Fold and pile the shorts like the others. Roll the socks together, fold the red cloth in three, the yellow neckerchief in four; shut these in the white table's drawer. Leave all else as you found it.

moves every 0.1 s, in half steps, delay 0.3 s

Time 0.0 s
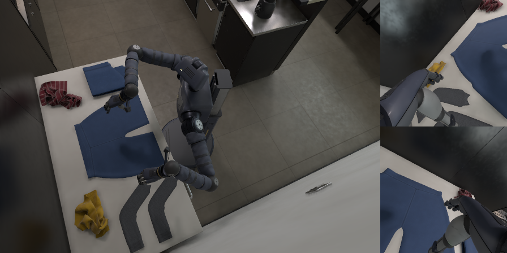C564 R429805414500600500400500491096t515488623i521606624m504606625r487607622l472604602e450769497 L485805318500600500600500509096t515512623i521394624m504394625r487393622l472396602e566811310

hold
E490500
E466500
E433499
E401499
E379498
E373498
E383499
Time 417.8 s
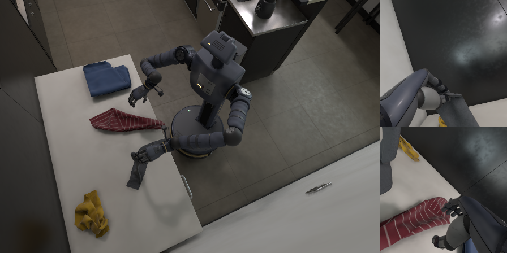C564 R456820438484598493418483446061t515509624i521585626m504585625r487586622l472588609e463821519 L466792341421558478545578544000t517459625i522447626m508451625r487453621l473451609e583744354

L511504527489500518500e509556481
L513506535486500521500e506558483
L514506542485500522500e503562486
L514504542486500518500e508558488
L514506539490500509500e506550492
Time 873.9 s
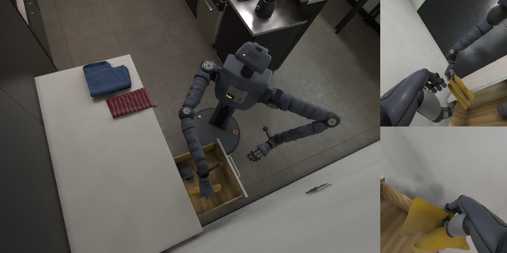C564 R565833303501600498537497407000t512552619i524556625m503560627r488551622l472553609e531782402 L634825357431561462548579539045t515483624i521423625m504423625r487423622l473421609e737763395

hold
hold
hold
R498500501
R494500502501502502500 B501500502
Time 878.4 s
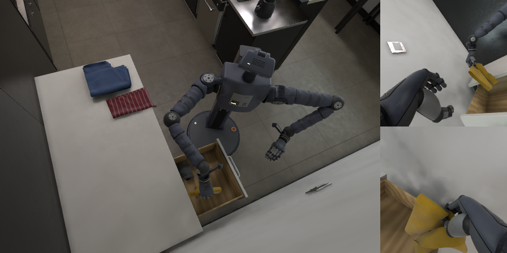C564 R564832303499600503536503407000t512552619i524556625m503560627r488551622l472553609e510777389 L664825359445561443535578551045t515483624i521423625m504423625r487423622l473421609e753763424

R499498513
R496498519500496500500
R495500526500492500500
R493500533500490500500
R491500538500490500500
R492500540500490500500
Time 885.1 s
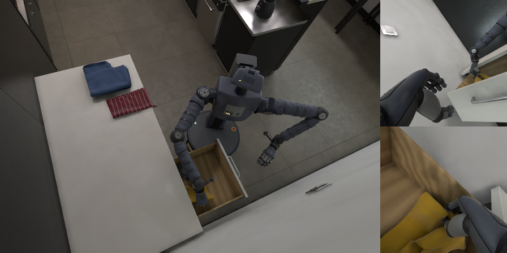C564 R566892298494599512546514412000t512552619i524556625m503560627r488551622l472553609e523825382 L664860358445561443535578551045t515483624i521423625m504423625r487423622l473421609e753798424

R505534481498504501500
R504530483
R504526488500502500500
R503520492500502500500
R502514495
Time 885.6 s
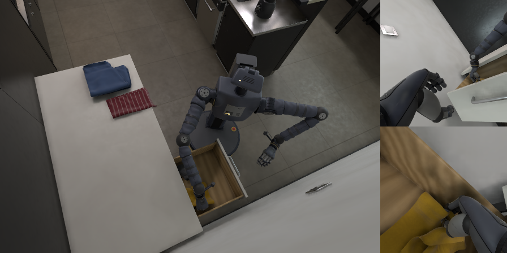C564 R568900293494599513544514411000t512552619i524556625m503560627r488551622l472553609e531829379 L664860358445561443535578551045t515483624i521423625m504423625r487423622l473421609e753798424

hold
R499502498
hold
hold
hold
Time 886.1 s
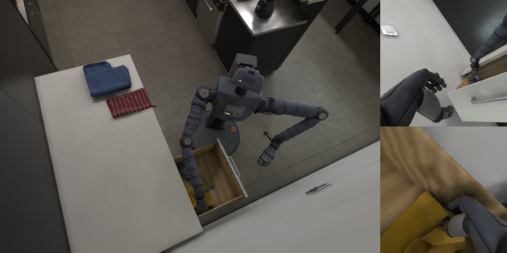C564 R569905291494599513543514411000t512552619i524556625m503560627r488551622l472553609e536832378 L664860358445561443535578551045t515483624i521423625m504423625r487423622l473421609e753798424

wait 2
R499500503
Rt507518490i496482492m502487494r500501500l500501500
Rt504499500i496493497m501494497r500505500l500505500
Rt503485505i496501500m501498499r500508500l500507500
R499500503t503482505i496503500m501498498l500506500
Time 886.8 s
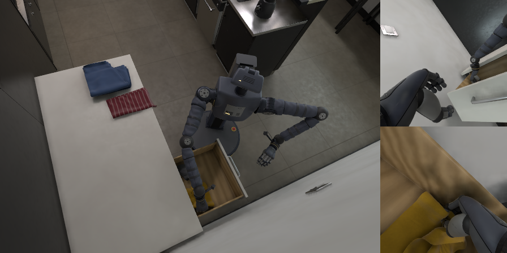C564 R569905291494599513543514411000t512552619i525556625m503560627r488551622l472554609e535832378 L664860358445561443535578551045t515483624i521423625m504423625r487423622l473421609e753798424

Rt505482505i498502500
Rt502489502i499504500m500502499r500503500l500504500
Rt500497501m500502500
Rt499499500i500504500m500504501r500504500l500504500
hold
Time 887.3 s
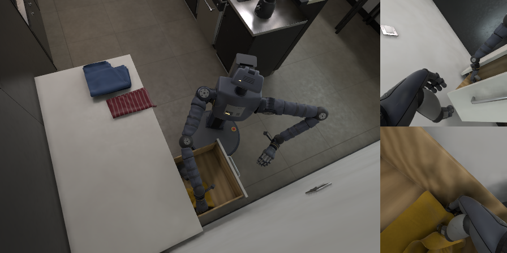C564 R568905292494599513543514411011t516533624i521559625m504558625r488559622l472561609e535832378 L664860358445561443535578551045t515483624i521423625m504423625r487423622l473421609e753798424

Rm500502500
hold
R501498502t500498500i501502500m500503500r500502500l501502500
hold
R498498501m500502500l500502500
Rr500501500
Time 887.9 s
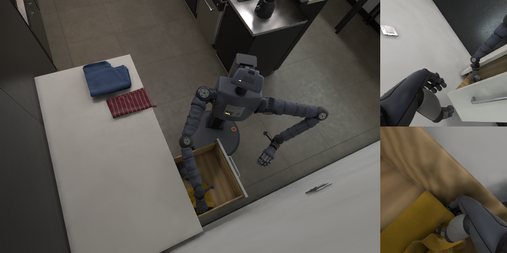C564 R568905292494599513543514411017t515531625i520563625m504562625r488563622l472565609e535832378 L664860358445561443535578551045t515483624i521423625m504423625r487423622l473421609e753798424

Rt500497500i500502500m500502500r500503500l500503500
Rl500502500
R500498500
hold
R500498500t500498500i500503500m500502500r500502500l500502500
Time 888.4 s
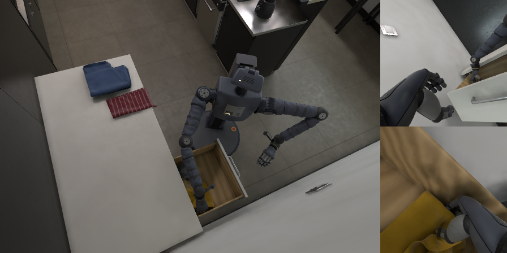C564 R568905292494599513543514411023t515528625i521566625m504566625r488567622l473569609e534832378 L664860358445561443535578551045t515483624i521423625m504423625r487423622l473421609e753798424

R502488499m500503500
R504474499t500497500i500503500m500504500r500503500l500503500
R503458497t500497500i500502500m500506500l500503500
R505448496r500502500
R507446497m500507500
R509448501497500499500m499508500
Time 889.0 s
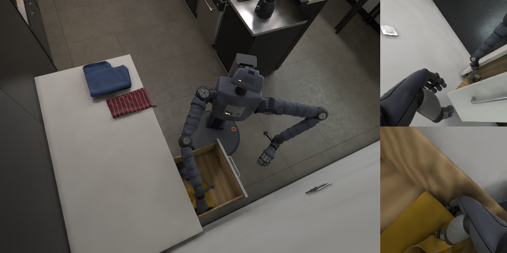C564 R568902292494599513542515411029t515525625i521569625m504567625r488570622l472571609e534830378 L664860358445561443535578551045t515483624i521423625m504423625r487423622l473421609e753798424

R510450505495500498500e473468508
R512452508492500497500m499508501e471468507
R511452513492500495500m500507501
R510456515489498494500
R507464519490498495500
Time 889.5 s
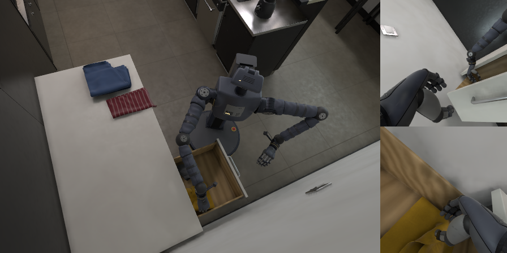C564 R569889293495599511542512410033t515523625i521571625m504571625r488572622l472574609e527822380 L664860358445561443535579551045t515483624i521423625m504423625r487423622l473421609e753798424

R505470518492500497500m500497500
R503478514494500496500m500495500
R504486509495500498500
R502492506497500499500
hold
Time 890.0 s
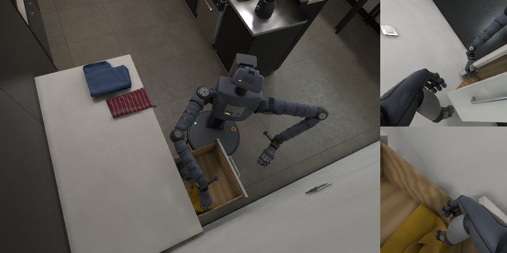C564 R572880296498600503543503410036t515523625i521571625m504576625r488572622l472574609e519818383 L664860358445561443535579551045t515483624i521423625m504423625r487423622l473421609e753798424

hold
hold
R501500504500504500500i500501500
R502502506500508500500t500499500r500501500l500501500
R502502510500514500500
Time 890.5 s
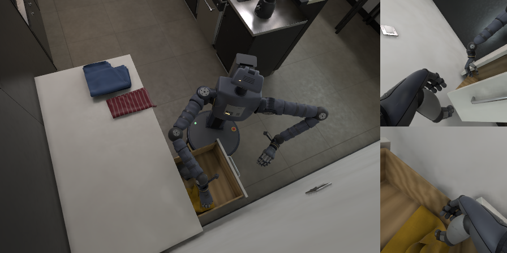C564 R572878297500600500543501410034t515523625i521571625m504572625r488572622l472574609e517817384 L664860358445561443535578551045t515483624i521423625m504423625r487423622l473421609e753798424

R503504514500518500500t500498500i500502500m500501500r500501500l500502500
R504504516500524500500r500501500
R507506519500528500500t501498500m500502500r500502500l500502500
R507506519500530500500r500501500l500501500e500490500
R507508519500530500500i499501500m500502500r500501500l500501500
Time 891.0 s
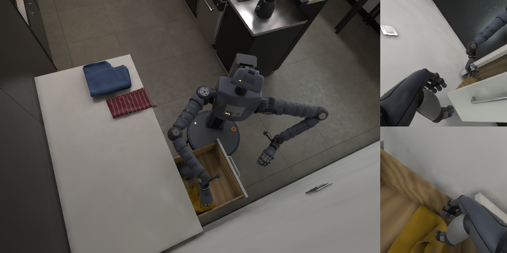C564 R573879300500600500530500404037t514521625i522573625m504572625r488573622l472575609e516816385 L664860358445561443535578551045t515483624i521423625m504423625r487423622l473421609e753798424

R507508519500528500500t500499500r500501500l500501500
R507510519500528500500t500498500i500502500r500502500l500502500
R507510519500530500500m500501500
R507510519500530500500t500498500i500502500m500501500
R509510518502528499500r500501500l500501500
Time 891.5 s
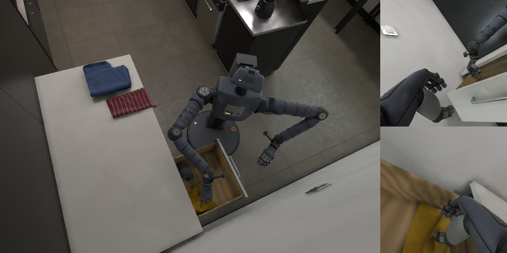C564 R575881305500600500503500400040t515519625i521574625m504575625r488575622l472577609e516816385 L664860358445561443535579551045t515483624i521423625m504423625r487423622l473421609e753798424

R508510516502528499500t500498500i500501500m500502500r500502500l500502500
R508512516500528500500t500499500i500501500e519502488
R508512516500528500500t500499500i500501500
R508510516501528502500t500499500i500501500
R509510518501530502500t500498500i500502500m500501500r500501500l500501500
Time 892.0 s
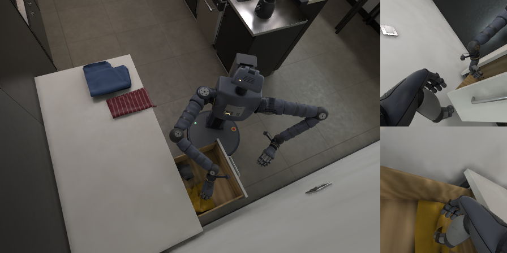C564 R577884310500600500476500403045t515517625i521576625m504577626r488577622l472580609e520818383 L664860358445561443535578551045t515483624i521423625m504423625r487423622l473421609e753798424

R511512517500534500500
R511512517500536500500m500502500r500502500l500502500
R513514516500536500500i500501500
R513514516500538500500t500499500i500501500e535512486
R511516517500538500500i500501500r500501500l500501500e537510486
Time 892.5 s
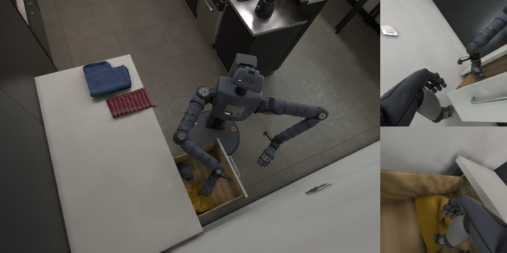C564 R579886314500600500452500412048t515515625i521578625m504578626r487578622l472581609e525820380 L664860358445561443535578551045t515483624i521423625m504423625r487423622l473421609e753798424

R511516517501536502500t500498500i500502500m500501500r500502500l500501500
R509518513501532502500l500501500
R509518512500528500500t500498500m501502500l500501500
R508522510500524500500i500501500l500501500
R507524508500518500500i500501500r500501500l500501500
